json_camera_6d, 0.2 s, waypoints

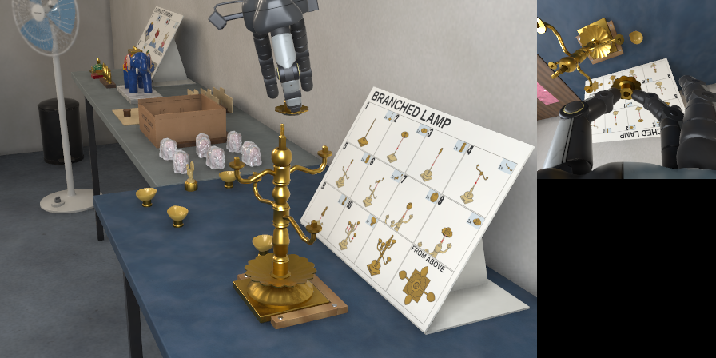R 38 -134 1024, 20 93 32, -2 -32 95, 17, tips 0 -22 175, 30 95 176, 0 18 177, -30 94 176. Base. Camera 522, 1 -94 -34
{"arm": {"position": [0.038, -0.134, 1.024], "rotation": [-0.979, 0.200, 0.043, -0.023, -0.317, 0.948], "gripper": 0.017, "thumb": [0.000, -0.022, 0.175], "index": [0.030, 0.095, 0.176], "middle": [0.000, 0.018, 0.177], "ring": [-0.030, 0.094, 0.176]}, "base": [0.000, 0.000, 0.000]}

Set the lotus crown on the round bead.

{"arm": {"position": [0.032, -0.140, 0.968], "rotation": [-0.973, 0.227, -0.047, -0.118, -0.308, 0.944], "gripper": 0.002, "thumb": [0.000, -0.011, 0.171], "index": [0.030, 0.095, 0.177], "middle": [0.000, 0.002, 0.170], "ring": [-0.030, 0.094, 0.176]}, "base": [0.000, 0.000, 0.000]}
